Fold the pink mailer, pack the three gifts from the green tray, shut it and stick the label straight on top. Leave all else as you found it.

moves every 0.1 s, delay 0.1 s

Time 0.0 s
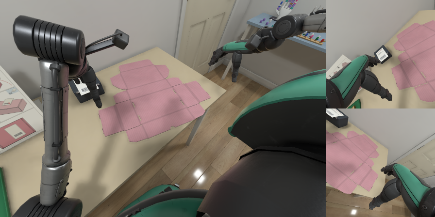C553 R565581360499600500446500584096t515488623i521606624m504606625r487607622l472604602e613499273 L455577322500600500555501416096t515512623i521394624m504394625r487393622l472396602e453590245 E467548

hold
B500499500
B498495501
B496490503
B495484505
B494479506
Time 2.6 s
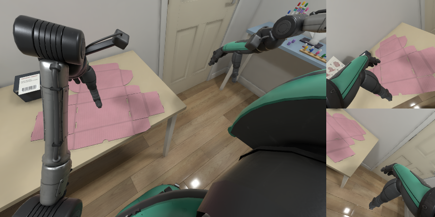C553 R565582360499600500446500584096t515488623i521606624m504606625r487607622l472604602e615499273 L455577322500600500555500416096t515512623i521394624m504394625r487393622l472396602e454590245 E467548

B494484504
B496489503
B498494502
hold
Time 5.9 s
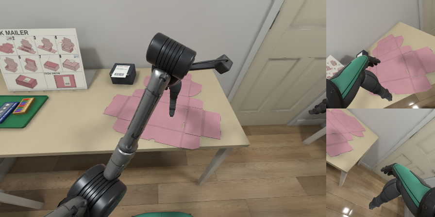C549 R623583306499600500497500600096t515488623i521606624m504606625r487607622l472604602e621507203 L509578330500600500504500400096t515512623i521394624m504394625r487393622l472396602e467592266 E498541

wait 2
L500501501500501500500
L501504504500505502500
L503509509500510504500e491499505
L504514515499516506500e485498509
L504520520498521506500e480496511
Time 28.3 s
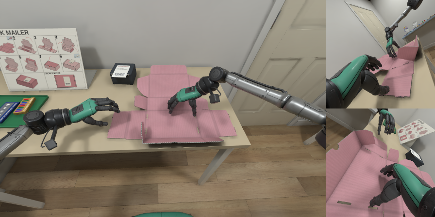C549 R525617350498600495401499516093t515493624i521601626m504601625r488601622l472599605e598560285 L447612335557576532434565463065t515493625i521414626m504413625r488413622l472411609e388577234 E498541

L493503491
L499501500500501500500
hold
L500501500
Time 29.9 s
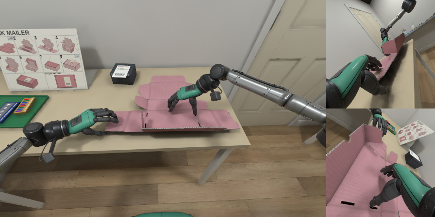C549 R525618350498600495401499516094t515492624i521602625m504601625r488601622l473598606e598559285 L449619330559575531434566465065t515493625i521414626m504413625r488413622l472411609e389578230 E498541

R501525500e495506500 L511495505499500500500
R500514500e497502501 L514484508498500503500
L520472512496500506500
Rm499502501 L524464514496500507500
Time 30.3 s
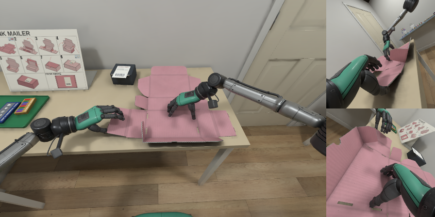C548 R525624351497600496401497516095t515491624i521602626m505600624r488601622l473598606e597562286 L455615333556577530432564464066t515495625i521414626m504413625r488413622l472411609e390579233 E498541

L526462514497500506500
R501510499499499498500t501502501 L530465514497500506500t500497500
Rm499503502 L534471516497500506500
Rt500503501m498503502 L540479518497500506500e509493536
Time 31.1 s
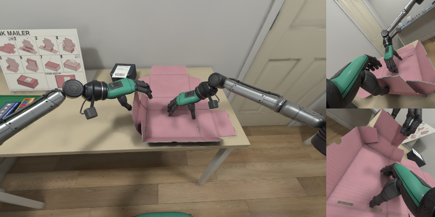C548 R525624351497600497401497515094t515491624i521602625m504600625r488601622l473598606e597562285 L483596344542588521422547458066t515494624i521414626m504413625r488413622l472411609e392570258 E498541

Rm498505501 L508501504
Rt499503500m498505501 L479497502500501499500
R500508499t499502501i500502500m498507501r500502500l499504498 L458492501500502499500
R500500499t499501501m498508501 L448491500499502501500
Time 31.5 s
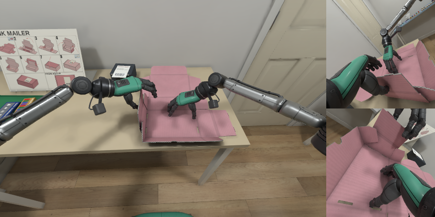C548 R525624351497600497401497515095t515491624i521602626m505601625r488601622l473598605e597562285 L485596345540589521421545458064t515493624i521414626m504413625r488413622l472411609e394569262 E498541

R501487499498501499500t500507500i500497500m499500500r500498500l500496502 L449490500498502504500
R503468498501505502500t500511500i500491500m500491499r500491500l500490504 L463483501496502508500t500499500
R509451495505509505500t500511499i500492499m501489499r500489500l500489504 L482476501495503512500t500501500
R516448489506511507500t500510500i500494499m501490500r500489500l500491502 L512482499494504515500t500502500
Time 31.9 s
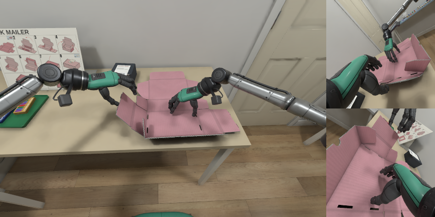C549 R526615349495600498402496519080t515501625i521595627m503598625r488597622l472592608e600560283 L466589344534593516417538459063t515491624i521414626m504413625r488413622l472411609e388564255 E498541

R522452484505510507500t500512500i500493499m501489500r500489500l500490501e537479471 L535494499493506516500
R527458480503509508500t500514500i500488500m500488500r500489500l500489500e536479465 L548503500493507516500e531495543
R531461477502508508500i500489500m500488500r500489500l500496500e535481459 L549507501494507516500
R533463475502507508500t500503500i500489500m500488500r500495500l500496500e531480457 L548514501496506513500
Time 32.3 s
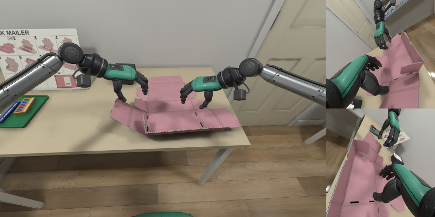C549 R535597343485599506407484532053t515516624i521583625m504584625r488582622l472579609e615552272 L478588344514599505408514464065t515493624i521414626m504413625r488413622l472411609e395561269 E498541

R533466473503507508500t500502500i500495500m500495500r500495500 L547523501497505509500
R528483465503507507500t500498500i500499500r500496500 L541531501499503506500
R522503456502507506500t501511498i500495499m500498499 L534538499501502504500
R517515450502507506500t500501500i500498500m500498500 L524545497503501503500
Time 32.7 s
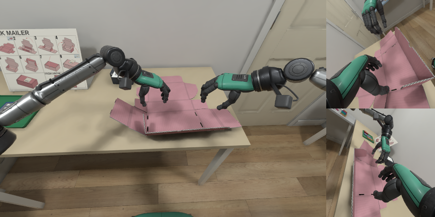C549 R546587330476596513413473541044t515518624i521577625m504577625r488576622l472577609e627543252 L495598345501600500405501469065t515493624i521414626m504413625r488413622l472411609e410561282 E498541

R515516452502507506500t500506500i500496500m500497500 L517546496504501501500
R510511469501505503500t499496501i500501500m500499500 L509531497
R504505488500502501500 L503512499502500500500
Ri500501500
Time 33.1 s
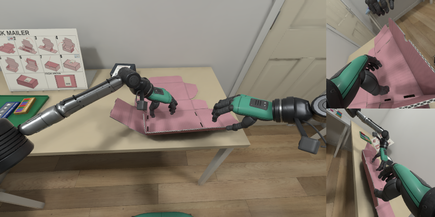C549 R551591316471594518419466547036t515523624i521573625m504574625r488575622l472577609e631532232 L502613344499600504404500471065t515493624i521414626m504413625r488413622l472411609e416568282 E498541

hold
hold
hold
L500499499
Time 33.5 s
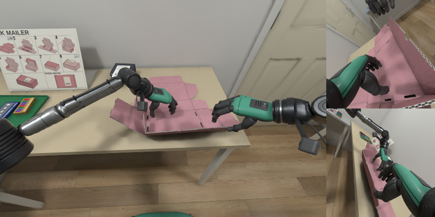C549 R551592315471594517419466547040t515520625i521574625m504574625r488575622l472577609e631532232 L502613344498600505405500470065t515493624i521414626m504413625r488413622l472411609e416568282 E498541

L500499500
L500499500
hold
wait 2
R502515496500501501500 L503517495500496500500
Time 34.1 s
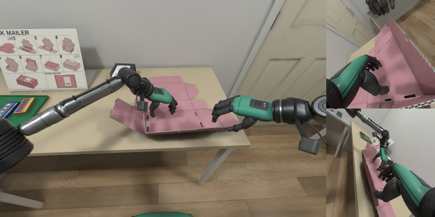C549 R551592315471594517419466547040t515520625i521574625m504574625r488575622l472577609e631532232 L502613344498600505405500470065t515493624i521414626m504413625r488413622l472411609e416568282 E498541

R505531492501502501500 L506534491500493500500e500511493
R506540489501503502500 L505538491500494500500
R506539489501503502500 L502528497
R505538489500503501500 L501516499
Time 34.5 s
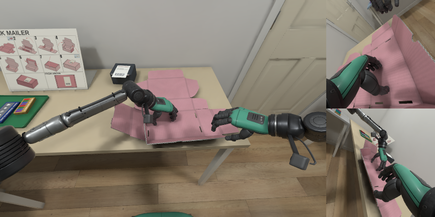C549 R553604312469593519421463550040t515520625i521574625m504574625r488575622l472577609e631533232 L503624342498600505407500464065t515493624i521414626m504413625r488413622l472411609e416571280 E498541

R505537493500504501500 L499510499i500498500
R502528511501506500500 Li500497500
R499516531501508499500
R496498537500506499500 Lt501499500i501496500
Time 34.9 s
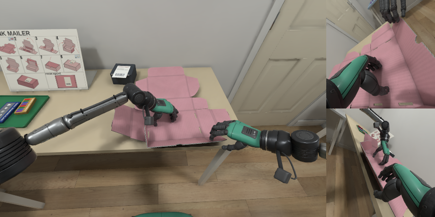C548 R554616314469593522425462555040t515519625i521574625m504574625r488575622l472577609e631537235 L504625342499600505407501464065t514494624i520416625m504413625r488413622l472411609e417572280 E498541

R495484534
R490477529500499500500 Li501495500
R482479524500497500500 Li501495500
R473483517500493500500 Lt501498501i501494500
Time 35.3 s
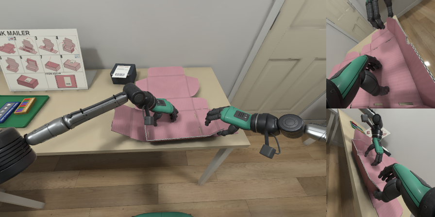C548 R551611327471593522426463557042t515517625i521574625m504574625r488575622l472577609e630541243 L504625342499600505407501463065t515494624i521415625m504413625r488413622l472411609e417572280 E498541

R468488509500490500500t501503499
R465493500500488500500t501504499e493507522
R464499492500487500500t502505499e492507521 Li500494500
R467505485500486501500e493508517
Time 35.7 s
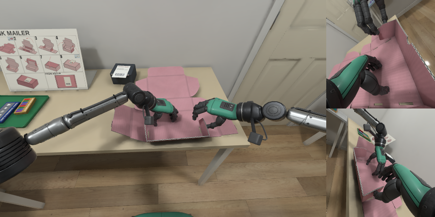C548 R540607329469593519420463547042t514517624i521574625m504574625r488575622l472577609e627545251 L504625342498600505407500463065t515494625i521414625m504413625r488413622l472411609e417572280 E498541

R472512480500486501500t502504500
R480518476500488500500
R486521476500491500500 Lt502498500
R492515484
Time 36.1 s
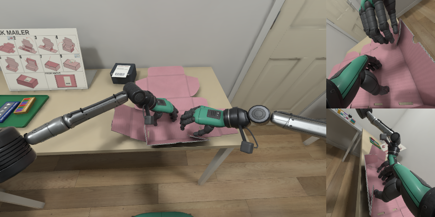C549 R528612319465593512412463530038t515521624i521574625m504574625r488575622l472577609e625548257 L504624342498600505407500464065t515493625i521413625m504413625r488413622l472411609e417572280 E498541

R498505497
R506493519500503502500t502499500
R514486536501507503500 Li500497500
R525485541501510504500t501498501
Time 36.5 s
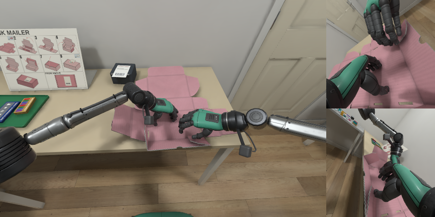C549 R528612321464592513413462530037t516522624i521574625m504574625r488575622l472577609e624550257 L504624342498600505407500464065t515493624i521412625m504413625r488413622l472411609e417572280 E498541

R534489537501510505500t500498501
R540493534502509505500t499498500
R540494534503508505500
R535492538504507506500e498503502 Li500498500
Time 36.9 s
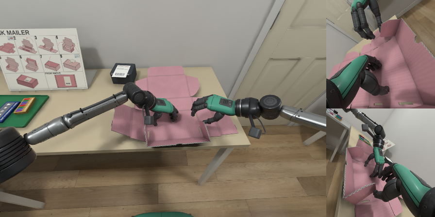C549 R541607336460589520420455540040t516519624i521574625m504574625r488575622l472577609e625550255 L504624342498600505407500464065t515493624i521412625m504413625r488413622l472411609e417572280 E498541

R529491544504506506500e494509509
R524494548503504506500e488519516
R520503547502502505500e481530520 Lt502498500
R515512549502501503500e473533527
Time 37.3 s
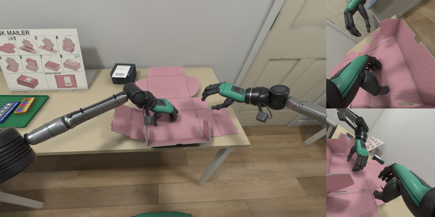C548 R553604354454584527427446542040t515519624i521574625m504574625r488575622l472577609e623554258 L504624342498600505407500464066t515493624i521412625m504413625r488413622l472411609e417572280 E498541

R511519549501499502500e466529535 Lt503498500
R508522548501498501500e459523541
R507521546501498501500e453517543 Li501498501
R504516532e462509531
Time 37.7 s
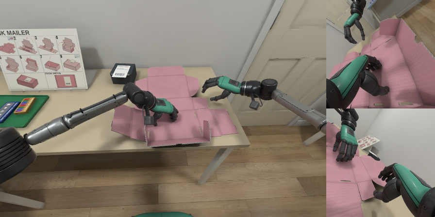C549 R557610374450582528428442539040t515519624i521574625m504574625r488575622l472577609e609566271 L504624342499600505407501464066t515494624i521413625m504413625r488413622l472411609e417572280 E498541

hold
Li500498500
R503501501
R502502501500500500500 Li499499500
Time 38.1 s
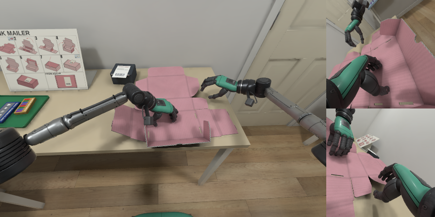C548 R557612380450582529428442538040t515519624i521574625m504574625r488575622l472577609e599569279 L504625342499600506407501464066t515494624i522413626m504413625r488413622l472411609e417572280 E498541

Lt502497501
Li499499500
Li500499499
Li500499499
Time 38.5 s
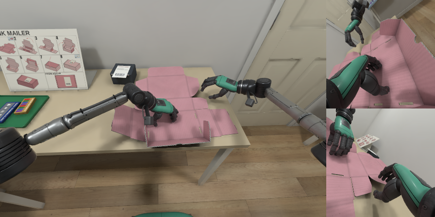C548 R558613380449581529428442538040t515519624i521574625m504574625r488575622l472577609e599569279 L504625342499600505407501464066t515494624i521413626m504413625r488413622l472411609e417572280 E498541

R500501502
hold
R500501502
hold
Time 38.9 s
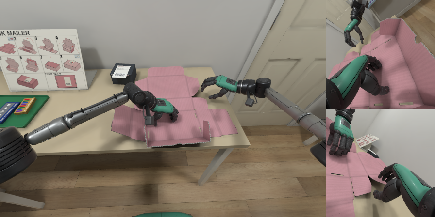C548 R558613380450581529428442538040t515519624i521574625m504574625r488575622l472577609e599569280 L504625342498600505407500464066t515494625i521413625m504413625r488413622l472411609e417572280 E498541

hold
R499507502500502500500 Lt503496500
R498514502500504500500 Li500500501
R498519502500505500500
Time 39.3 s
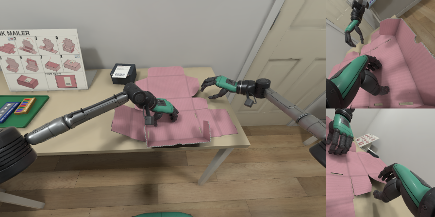C548 R558614380450581530429442539040t515519624i521574625m504574625r488575622l472577609e599569280 L504625342498600505407500464066t515494624i521413625m504413625r488413622l472411609e417572280 E498541

R498517502500505500500
R495512501499502500500
R491505500500498500500
R487501499500495500500
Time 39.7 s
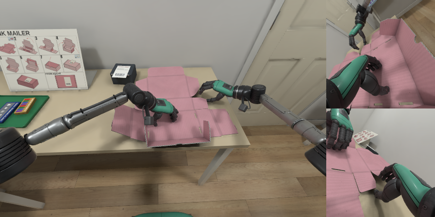C548 R556619381451581532431442543038t515521624i521574625m504574625r488575622l472577609e597572279 L504625342499600505407501464066t515494624i521413626m504413625r488413622l472411609e417572280 E498541

R486498498500495500500
R487491496t501498501
R489484494t501499501
R489479489
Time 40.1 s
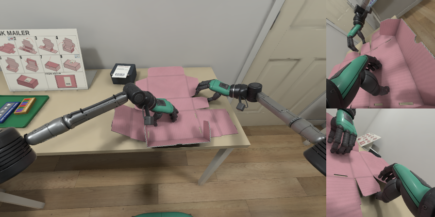C548 R551617379450582529428442539042t513517624i521574625m504574625r488575622l472577609e597572279 L504625342499600505407501464066t515494624i521413626m504413625r488413622l472411609e417572280 E498541

R485478485t503502500e522492486 Lt503495501
R480480485t504503500e520491488
R477481489t503503500
R473487493 Lt503495500
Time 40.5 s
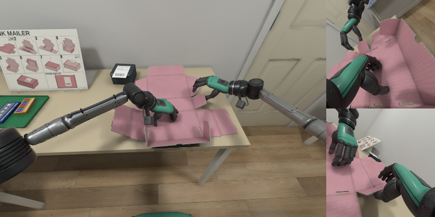C548 R545609373450582529428442539041t515518625i521574625m504574625r488575622l472577609e605569274 L504624342499600505407501464066t515494625i521413626m504413625r488413622l472411609e417572280 E498541

R475491496500499500500 Lt501496500i500501500m500501500
R500496496500498501500t502503500 Lt501493500i500503500m500502500
R530499494501497502500 Lt500491500i500504500
R548500487501497502500 Lt500493500
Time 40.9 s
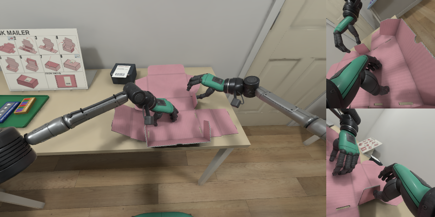C549 R538605370450582528428442538040t516519625i521574625m504574625r488575622l472577609e607568273 L504624342499600505407501464065t515493625i521413626m504414625r488413622l472411609e417572280 E498541

R548499480501497502500t500501499 Lt500494500i500504500
R544501475500497502500t499499499 Lt501496500i500503500
R541505472500497503500e515501474 Lt501496500i500502500m500499500
R539510469500496503500t499499500e511505473 Lt501497500
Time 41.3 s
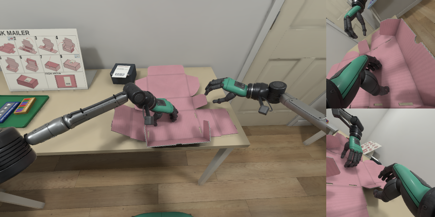C548 R557605363446580528428440534038t516521624i521574625m504574625r488575622l472577609e614567264 L504624342499600505407501463065t514494624i521413625m504415625r488413622l472411609e417572280 E498541

R538513467501496503500e508509473 L498507499i500501500
R537515467501496503500e504512474 L498497499t501498500m500499500l500499500
R537515467501496503500e502513476 L498484499t501500500i500499500m500498500r500499500
R537515466500496503500e500512479 L499472500t500502500m500497500r500498500l501501501
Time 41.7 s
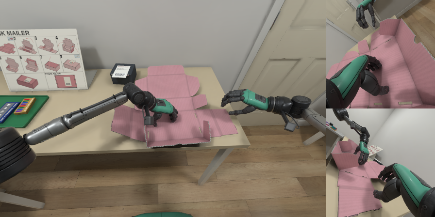C549 R574610348441576526429435528040t516520624i521574625m504574625r488575622l472577609e618570252 L503624341498600505407500464064t515492624i521413625m504414625r488413622l472410609e416572279 E498541

R535514466500496503500e500509483 L500469500t500503500i500498500l501500500
R522509478500497502500 L500479500l500499500
R508504491
hold
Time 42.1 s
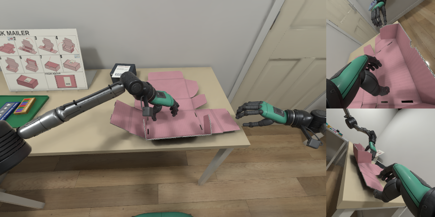C549 R585613338437574524430433524039t516520624i521574625m504574625r488575622l472577609e618574245 L503614341498600505407500464069t515495624i521412625m504411625r488411622l473410609e415569281 E498541

hold
hold
hold
hold
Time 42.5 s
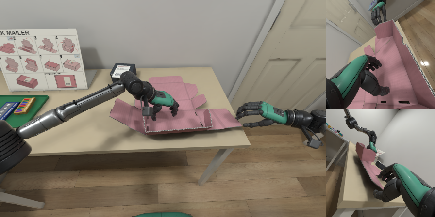C549 R585614337437574524430433524039t516520624i521574625m504574625r488575622l472577609e618574245 L503614341498600505407500464069t515495624i521412625m504411625r488411622l472409609e415569281 E498541

R499500499
hold
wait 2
R496509497501499500500
R490518495 L500503499
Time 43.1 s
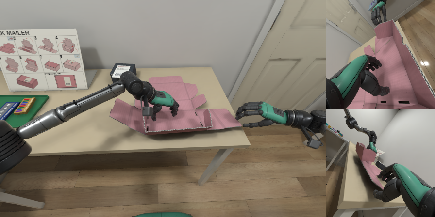C549 R585614337437574524430433524039t516520624i521574625m504574625r488575622l472577609e618574245 L503614341498600505407500464069t515495624i521412625m504411625r488411622l472409609e415569281 E498541

R483516495 L500516500
R481505499 L499530500
R484498502 L499533500
R489495504 L499526500
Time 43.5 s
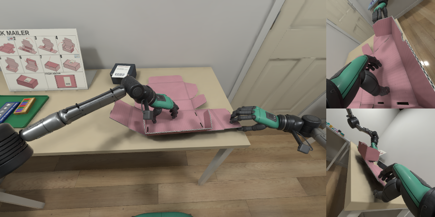C549 R580619336437574524430433523039t516520624i521574625m504574625r488575622l472577609e616576243 L503618341498600505407500464069t515495624i521412625m504411625r488411622l472409609e416571280 E498541

R486484506499500497500 L500514500
R480472510497500493500t499500500 L499510499
R475463510497500492500e514478503
R474461510498500494500e513478504 Lt500498500i501497500
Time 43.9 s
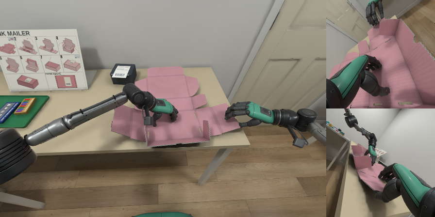C548 R573613338440577522427436524041t515519624i521574625m504574625r488575622l472577609e618574244 L503625342499600505407501464069t515496624i520413625m504411625r488411622l472409609e416573280 E498541

R470464509498500495500 Lt501498501i501497501
R464469511498500494500
R458478513498500494500t500503500 Lt501498501i501496501
R455486513498500494500 Lt500498500i501496500
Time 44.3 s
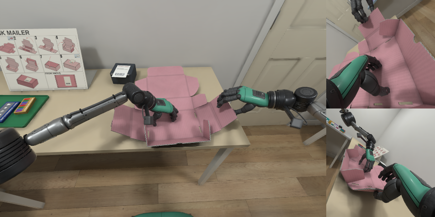C549 R561599341448583519421445527042t515517624i521574625m504574625r488575622l472577609e621567247 L503624342499600505407501464069t515496624i521413626m504411625r488411622l472409609e416573280 E498541

R452495511497500494500 Lt500499500i501497500
R454499508498500494500t500503500 Lt500495500i500501500m500502500
R470501504499500496500t501503500 Lt500493500i500502500
R492500503t501503500 Lt500494500
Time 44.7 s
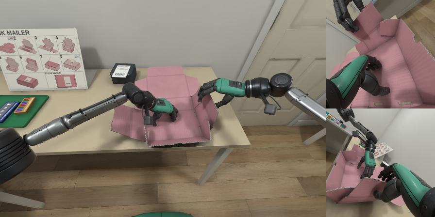C549 R543596344456589516416454528041t514518624i521574625m504574625r488575622l472577609e617568257 L503624342499600505407501463069t515496624i521413626m504411625r488411622l472409609e416573280 E498541

R519497504500500500500 Lt500495500i500501500
R538494505500499501500t500504500e508490494 L499508499500500501500i500501500
R549492506499498499500e509486495 L499500499t500497500i500499500m500499500l500499500
R548491506498498496500 L499487500t500496500i500503500m500503500r500503500l500503501
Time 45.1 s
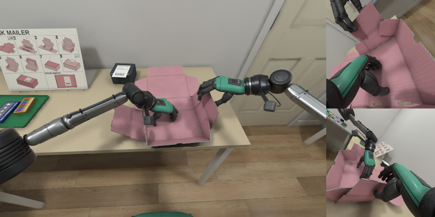C549 R547594345458589515415455528039t515520625i521574625m504574625r488575622l472577609e618567256 L503624342499600505407501463068t515496624i521413625m504413625r488411622l472409609e416573279 E498541

R541483506497498493500t500501500 L497466506499498497500t500492500i500509500m500508500r500508500l500508501
R529474506497499491500t500504500i500498500m500498500r500496500l500498500 L494450512498496493500t500488500i500512500m500512500r500512500l500511500
R508473517496501494500t500505500i500495500m500496500r500494500l500496500 L485448517498494491500t500488500i500512500m500512500r500512500e487483502
R489480530495503498500t500505500m500496500r500494500l500496500 L477454521499493489500t500490500i500512500m500512500r500512500l500504498
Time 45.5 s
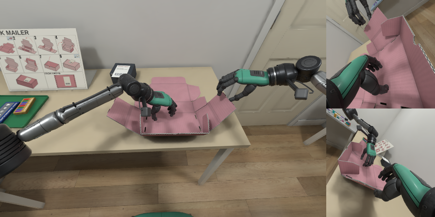C549 R564588347464593512411462527036t515522625i521574625m504574625r488574622l472576609e620561257 L502613344503600504408504461052t515487624i521420625m504420625r488418622l473418611e414569280 E498541

R478489538495503501500i500495500m500496500r500495500l500496500 L468461526500491488500t500491500i500505500m500505500r500511500l500506499
R477497538495504501500t500500499i500499500m500499500l500495500 L462469528500491487500t500493500i500506500m500505500r500505500l500505500
R480514533496504502500t500505499i500498500m500499500 L458481528501491487500t500497500m500504500r500503500l500505500
R483531528497504503500t499500500i500498500m500498500l500498500 L457494527502491487500t500501500i500501500m500501500l500505500
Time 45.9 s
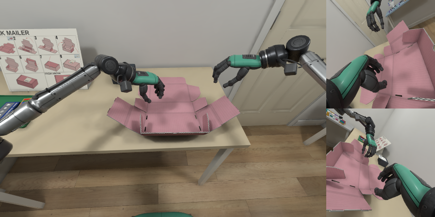C549 R559582359466594507412465532027t515527625i521568625m504569625r488567622l472572609e611562272 L493598352516599505414516452031t515476624i521430626m504430625r488431622l473425609e407565277 E498541

R485541525498504504500t500502500i500499500m500499500 L455511526503491487500t501490498i500506499m500503499
R486540523498504504500t501507498i500496499m500498499 L457521524503492488500t500499500i500501500m500501500r500501500l500502500
R491526515499503502500t501500500i500499500m499500500 L472518515502495492500t500495499i500504499m500502499l500501500
R496510506t500497501m500499501 L489508506t500503501i500498500m500500501
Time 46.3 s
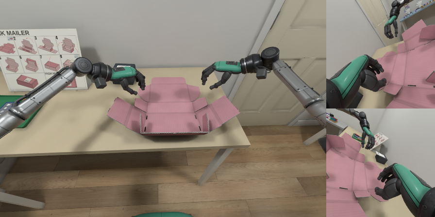C549 R552596372461592505416462539021t515531624i521566625m504568625r488566622l472569609e599567280 L474598364535593511426535442020t515470623i521436625m504434625r488433622l472430609e402569271 E498541

Rm500499501
hold
Lt500501500
R500501500 Lm500500499
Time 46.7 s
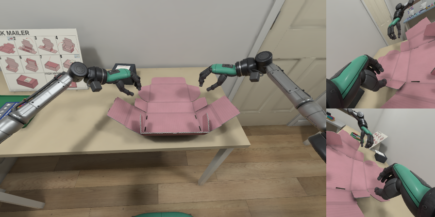C549 R551598373461592505417462540023t515528625i521566625m504567625r488566622l472569609e597567281 L471600366537592513428538441023t515472624i521434625m504434626r488433622l472431609e402571270 E498541

hold
L500500501
hold
hold
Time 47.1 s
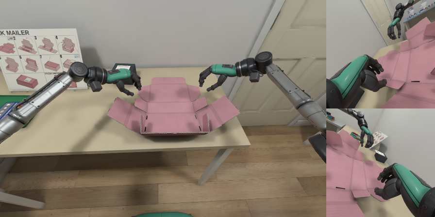C549 R551598373461592505417462540023t515528625i521566625m504566625r488566622l472569609e598567281 L471600366537592513428537441023t515473624i521434625m504434625r488433622l472431609e403570270 E498541

hold
R504518490500504500500 L497520501500504500500
R507535483500508500500e518516474 L495539502500508500500
R503542487499507500500e510516480 L501545505
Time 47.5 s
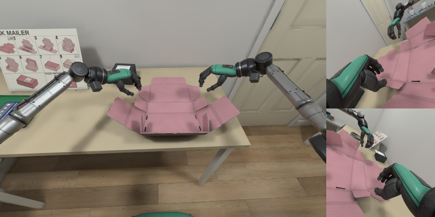C549 R551598373461592506417462541023t515528625i521566625m504566625r488566622l472569609e599569279 L471601366537592513428537442024t515473624i521434625m504434625r488433622l472431609e404571270 E498541

R494532499e495510496 L510532508
R482515504 L519512507
R473499503 L526495504500500500500e510497509
R467488501501501500500 L533486501e508494510
